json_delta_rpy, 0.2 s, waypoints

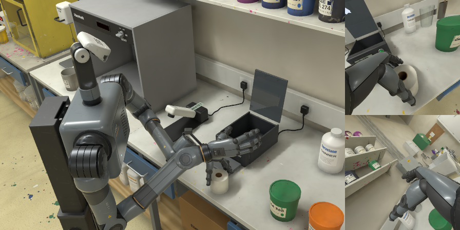R 557 -16 406, 66 75 0, 73 -64 25, 96, tips 17 -13 122, 29 106 124, 6 107 125, -18 107 121. L 475 119 64, 22 -29 -93, -80 -60 0, 96, tips 17 13 122, 29 -106 123, 6 -107 125, -18 -107 121. Camera 441 -1082 1234, -9 82 -57, 99 5 -10

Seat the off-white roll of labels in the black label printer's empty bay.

{"right": {"position": {"x": 0.1, "y": 0.5, "z": 0.1}}, "left": {"position": {"x": 0.0, "y": 0.1, "z": -0.2}, "rotation": {"roll": -0.2, "pitch": -0.3, "yaw": 0.1}, "grip": 0.97, "thumb": {"thumb_x": 0.1, "thumb_y": -4.9, "thumb_z": 1.3}, "index": {"index_x": -0.6, "index_y": 5.5, "index_z": 1.3}, "middle": {"middle_x": 0.0, "middle_y": 6.4, "middle_z": 0.0}, "ring": {"ring_x": 0.2, "ring_y": 6.7, "ring_z": 0.1}}}
